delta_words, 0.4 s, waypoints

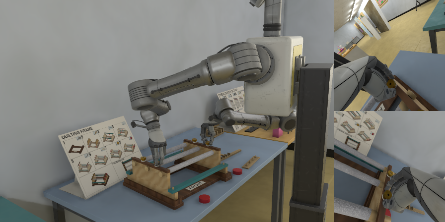R 205 556 1674, 0 100 0, -55 0 83, 23, tips 15 29 134, 26 68 135, 7 68 135, -11 47 60. L -63 555 1407, 1 100 0, -39 0 92, 23, tips 15 -29 134, 26 -68 135, 7 -69 136, -12 -47 60. Base. Camera 739, -1 22 98, 100 3 0

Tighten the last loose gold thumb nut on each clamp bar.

R right 0 ccw 21 open 7t499496500i500505500m500505500r500499500 L right 0 ccw 21 tipleft 1 open 6t500503500i500497500m500496500r500501500 B500500500
